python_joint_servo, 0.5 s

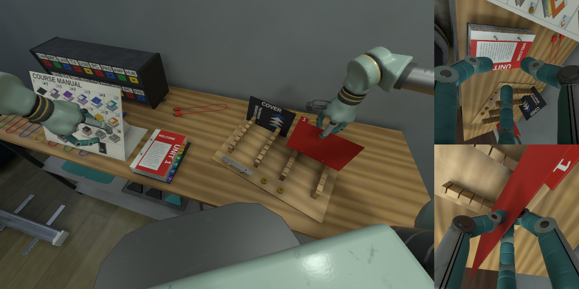R joints 110 76 -119 105 -116 95 -132, 409 -463 187, 0 1 -100, 66 -75 -1, 0, tips 0 -7 146, 5 4 146, -5 4 146. L joints 83 58 -80 105 -115 80 36, 546 253 235, 30 -33 -89, 94 25 23, 40, tips 0 28 147, 24 -14 146, -24 -14 146. Torso joints 424. Base. Head -13 52. Camera 98 -18 652, 60 -14 -79, -23 -97 0
right.servo_j([1.926, 1.333, -2.080, 1.840, -2.025, 1.661, -2.308])
right.gripper.move(0.000)
right.move_thumb(0.000, -0.007, 0.146)
right.move_index(0.005, 0.004, 0.146)
right.move_middle(-0.005, 0.004, 0.146)
left.servo_j([1.442, 1.019, -1.394, 1.832, -2.005, 1.396, 0.620])
left.gripper.move(0.040)
left.move_thumb(0.000, 0.028, 0.147)
left.move_index(0.024, -0.014, 0.146)
left.move_middle(-0.024, -0.014, 0.146)
torso.move(0.424)
base.move(0.000, 0.000, 0.000)
head.move(-0.228, 0.909)

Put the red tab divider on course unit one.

right.servo_j([1.859, 1.223, -1.928, 1.816, -1.646, 1.524, -1.983])
right.gripper.move(0.043)
right.move_thumb(0.000, 0.022, 0.124)
right.move_index(-0.030, -0.017, 0.110)
right.move_middle(0.028, -0.016, 0.111)
left.servo_j([1.441, 1.018, -1.394, 1.832, -2.006, 1.395, 0.620])
left.move_index(0.024, -0.014, 0.147)
left.move_middle(-0.024, -0.014, 0.147)
